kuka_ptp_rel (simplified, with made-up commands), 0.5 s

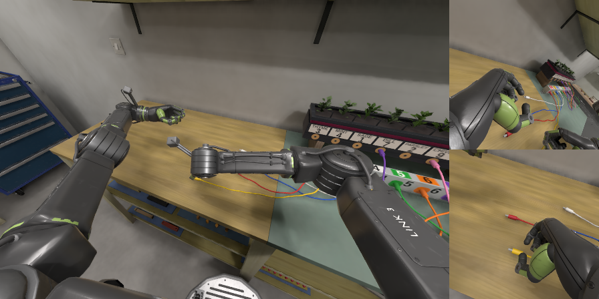R joints 84 -3 -93 95 46 -79 124, 434 192 59, -2 44 -90, 98 -18 -12, 9, tips 17 30 106, 18 64 108, 6 43 74, -10 40 66, -22 39 60. L joints 79 31 -47 5 131 -101 -16, 593 301 176, -37 -90 -21, -92 38 -1, 9, tips 18 -30 106, 18 -64 108, 6 -43 74, -10 -40 66, -21 -39 59. Torso joints 390. Base. Camera 106 19 505, 72 14 -68, 20 -98 0

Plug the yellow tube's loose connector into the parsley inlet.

R: PTP_REL {A1 -5.83, A2 0.04, A3 0.62, A4 -0.50, A5 -5.78, A6 -0.82, A7 -1.31}
R: GRIP(9.1)
L: PTP_REL {A1 0.49, A2 -0.48, A3 -0.08, A4 -1.27, A5 -0.28, A6 -0.43, A7 -0.48}
L: GRIP(9.5)
